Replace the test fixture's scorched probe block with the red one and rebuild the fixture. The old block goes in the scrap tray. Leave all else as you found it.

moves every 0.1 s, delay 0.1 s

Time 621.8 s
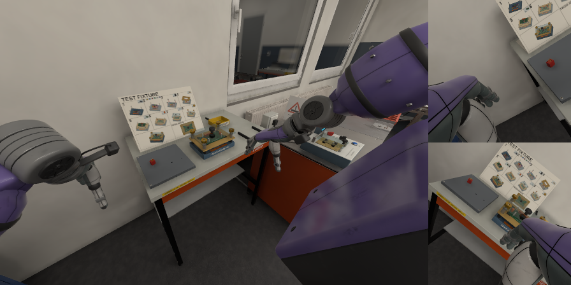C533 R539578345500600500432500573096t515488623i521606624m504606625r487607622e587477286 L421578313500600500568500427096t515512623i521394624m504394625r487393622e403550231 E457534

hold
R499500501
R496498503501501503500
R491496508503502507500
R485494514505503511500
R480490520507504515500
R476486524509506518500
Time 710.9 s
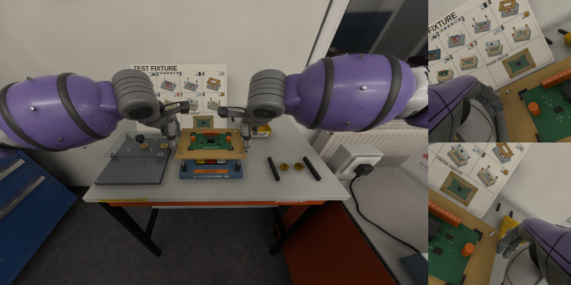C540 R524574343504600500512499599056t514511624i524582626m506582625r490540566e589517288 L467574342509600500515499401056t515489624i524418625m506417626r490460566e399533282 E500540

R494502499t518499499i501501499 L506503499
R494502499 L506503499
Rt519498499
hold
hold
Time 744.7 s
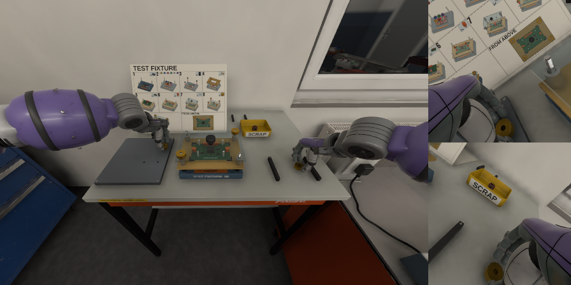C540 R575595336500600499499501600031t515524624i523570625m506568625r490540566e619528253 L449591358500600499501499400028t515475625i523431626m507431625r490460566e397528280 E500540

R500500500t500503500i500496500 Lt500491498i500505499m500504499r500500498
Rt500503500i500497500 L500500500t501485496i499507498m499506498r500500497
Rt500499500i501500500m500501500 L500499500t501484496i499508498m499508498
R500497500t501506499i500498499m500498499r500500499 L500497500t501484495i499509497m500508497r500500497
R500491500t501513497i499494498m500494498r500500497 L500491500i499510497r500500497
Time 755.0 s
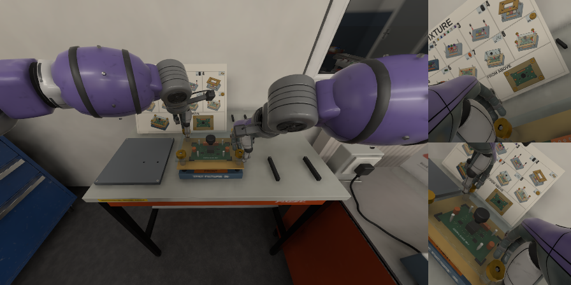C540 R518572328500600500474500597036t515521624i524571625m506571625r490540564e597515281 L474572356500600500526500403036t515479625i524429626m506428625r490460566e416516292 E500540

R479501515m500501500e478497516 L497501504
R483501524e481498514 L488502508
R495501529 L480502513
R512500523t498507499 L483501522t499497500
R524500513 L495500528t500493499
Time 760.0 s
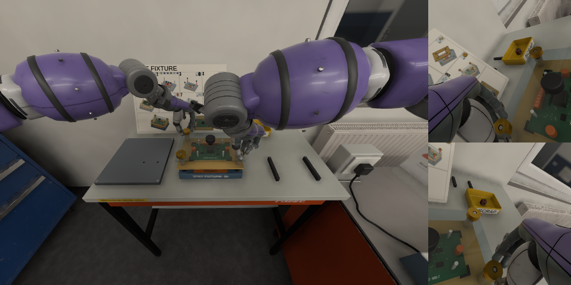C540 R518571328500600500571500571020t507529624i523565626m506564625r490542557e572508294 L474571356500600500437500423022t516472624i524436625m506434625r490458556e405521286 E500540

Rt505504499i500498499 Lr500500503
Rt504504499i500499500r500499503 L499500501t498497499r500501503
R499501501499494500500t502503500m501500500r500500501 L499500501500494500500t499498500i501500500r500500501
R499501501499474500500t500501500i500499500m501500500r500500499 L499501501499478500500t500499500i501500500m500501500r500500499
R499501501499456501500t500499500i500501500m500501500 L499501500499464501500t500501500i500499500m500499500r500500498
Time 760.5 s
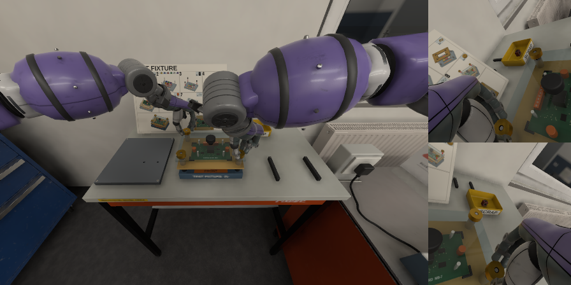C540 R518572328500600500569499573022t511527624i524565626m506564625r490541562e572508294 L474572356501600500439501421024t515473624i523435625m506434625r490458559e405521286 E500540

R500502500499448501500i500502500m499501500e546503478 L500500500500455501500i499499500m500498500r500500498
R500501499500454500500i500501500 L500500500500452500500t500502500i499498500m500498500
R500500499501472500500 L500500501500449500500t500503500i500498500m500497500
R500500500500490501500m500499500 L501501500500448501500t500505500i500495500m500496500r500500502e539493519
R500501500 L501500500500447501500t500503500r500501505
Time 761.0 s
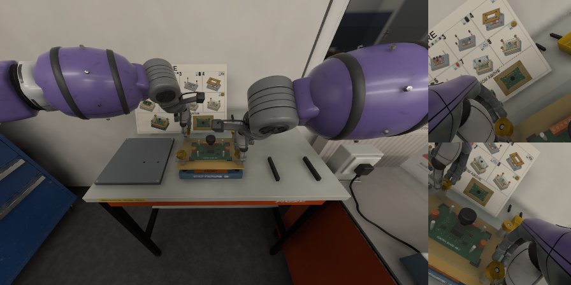C540 R518572328501600501502499600026t511525625i524566626m506566625r490541560e590510286 L474572356501600499514499401028t515476624i524433626m506431626r490458557e413517290 E500540

L500500500500446501500t500494500i500504500m500505500r500502509e547497517
L501500500500447501500t500494499i500504499m500504499r500501507
L501500499500454501500t500498500i500501500m500501500
L501501499499474501500t500499500i500501500m500501500
L500501499499498500500t501493499i500504500m500504499r500500499
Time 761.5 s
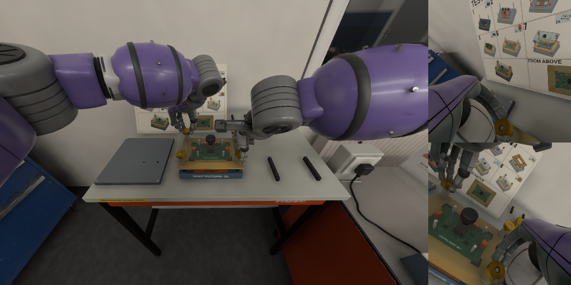C540 R518572328500600500501500600025t511526625i524566626m506565625r490541560e591510285 L474572356500600500591500458027t515474624i524432625m506432625r490460566e438517299 E500540

L500500500500525500500t501485496i499508498m500508497r500500497e479494495
L500500500500544500500t502481495i499509498m500509497
L500500500500551500500t501483495i499507498r500500497e454494485
L499500500500552499500t500483495i499507498m500508497r500500497
L499500500500554499500t499484495
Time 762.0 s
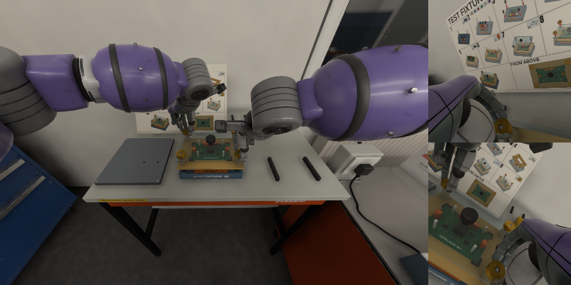C540 R518572328500600500501500600025t511526625i524566626m506565625r490541560e591510285 L474572357500600500551500414021t516471624i524436625m506435625r490459562e420515293 E500540

L500500500500553500500t499486496i499506499m499507498r500500497e461506481
L500500500500551500500t499487496i499505498m499506498
L499500500500549499500t498488497i499504499r500499497
L499500500500547499500t498489497m500505498
L500500501500540499500t497490497r500499498e492510496
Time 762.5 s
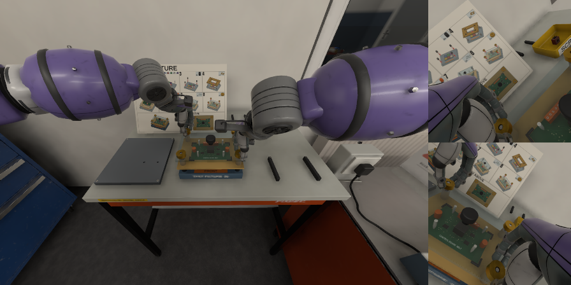C540 R518572328500600500501500600025t511526625i524566626m506565625r490541560e591510285 L474572356499600500461499408021t518471624i523435625m505435625r490459558e406520286 E500540

L500500501500524499500t495490498m501504499r500499498
Rm501500499 Lt493490497i500505499
hold
Lt492491497i500504499m500503499r500499500
R500500500500499500500t500496500i500504500m500504500 Lt492493498i500503499m500502499
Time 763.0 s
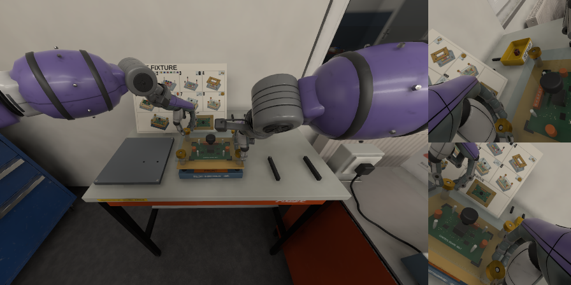C540 R518572328500600500501500600025t511526624i524566626m507565625r490541560e591510285 L474572356500600500437500423021t519471624i523436625m506435625r490458556e405521286 E500540

R500500500500498500500t502494500i500506500m500507500r500500503 L499500501500498500500t493494498i500502499
R500500500500497500500t503496500r500499504 L499499501500497500500t495496499i500501500m500501500
R500500501500496500500t503498500r500499505 L499499501500496500500t499499500m500501500
R500499501500496500500t503500500m500501501 L499499501500497500500t500501500i500499500m500499500
R500498500 L499498501500498500500t500501500
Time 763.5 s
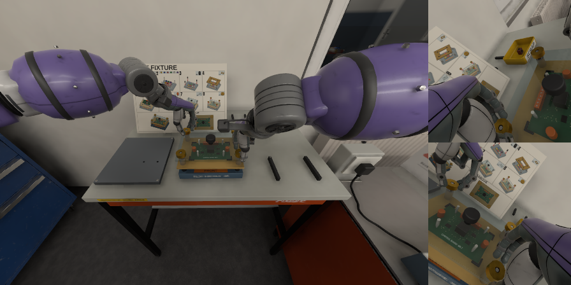C540 R518572328500600500496500600036t513521625i524572626m507572625r490540565e592510284 L474571356500600500441500420023t519472624i524435625m506434625r490457556e405520286 E500540

R500495500 L500495501t500502500i500498500m500498500
R500488500r500500501 L500489500500499500500t500502500i500497500m500497500
R503478501e503487494 L499481499500496500500t499505500i500495500m500495500r500501502
R510467502500501500500e507484489 L494470495500491500500t497504500i500495500r500501505
R521461505t500497500i500503500m500503500e514484482 L487463490500486500500r500501505
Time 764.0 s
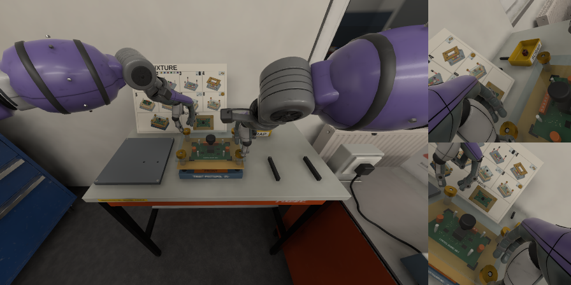C540 R520563328500600500495500600036t515521625i524572626m507572626r490540566e594506281 L473564356500600500447500415033t518477625i524430625m506429625r490458558e405516284 E500540

R535467508499502500500t500496500i500504500m500505500 L476467482500484500500t497506500i500494500m500494500r500501505
R545477511t500496500 L468475476500483500500r500501505
R551488512500501500500 L461485472500483500500i500496500r500501504
R548495511500501499500 L459493470499483500500r500501503e471497467
R535499508500502499500 L461498471499484500500
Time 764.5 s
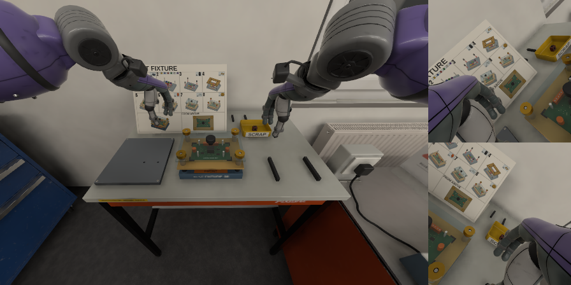C540 R543552334500600500497500600045t515517625i524576626m507577626r490540566e607508268 L456552343501600500475501403045t516483625i524424625m506423625r490459565e391511271 E500540

R522500506 L465500474499484501500
R510501503 L474501481499483501500
L484500488499485500500
L493501495499492500500
hold
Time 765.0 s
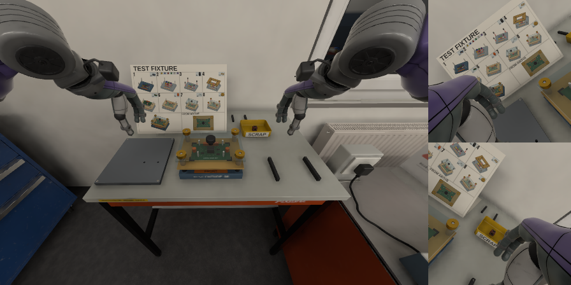C540 R549552335500600500499500600045t515517625i524576626m507577626r490540566e610510266 L444552334501600500501500400045t515483625i524423625m506423625r490460566e385513262 E500540

hold
L500500500
hold
hold
hold
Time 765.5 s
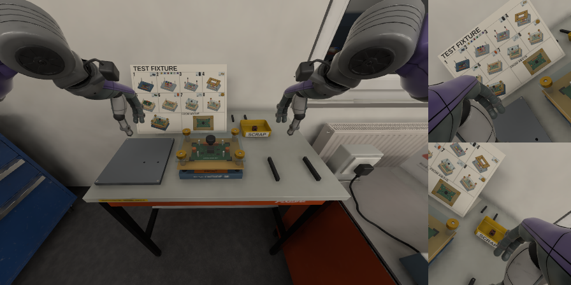C540 R549552335500600500499500600045t515517625i524576626m507577626r490540566e610510266 L444552334500600500501500400045t515483625i524423625m506423625r490460566e385513262 E500540

hold
hold
hold
hold
hold
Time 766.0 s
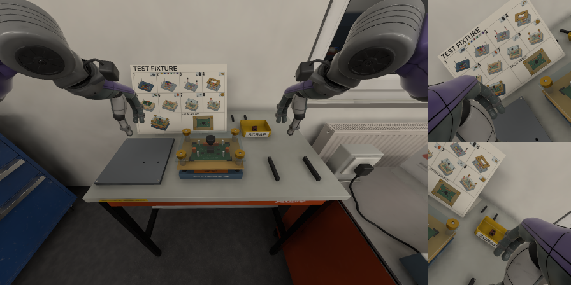C540 R548552335500600500499500600045t515517625i524576626m507577626r490540566e610510266 L444552334500600500501500400045t515483625i524423625m506423625r490460566e385513262 E500540

done
